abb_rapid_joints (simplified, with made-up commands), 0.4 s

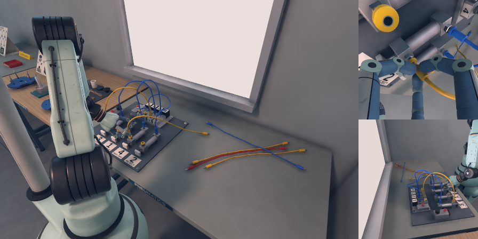R joints -59 37 118 -57 58 158, 316 237 75, 44 -54 -72, 46 -55 70, 9, tips 0 -12 129, 12 4 131, -12 6 131. Torso joints 304. Base. Camera -120 -369 693, 65 46 -60, 57 -82 -1
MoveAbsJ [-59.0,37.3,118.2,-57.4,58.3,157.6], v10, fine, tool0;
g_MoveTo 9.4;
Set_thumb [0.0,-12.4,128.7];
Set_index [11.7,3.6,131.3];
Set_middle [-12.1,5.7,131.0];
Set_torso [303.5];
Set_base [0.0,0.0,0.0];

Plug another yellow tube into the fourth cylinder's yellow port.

MoveAbsJ [-57.0,35.2,119.3,-55.9,53.5,154.7], v30, fine, tool0;
g_MoveTo 0.0;
Set_thumb [0.0,-11.9,128.5];
Set_index [-2.9,1.1,122.2];
Set_middle [1.2,0.6,121.9];
Set_base [0.0,0.2,0.0];
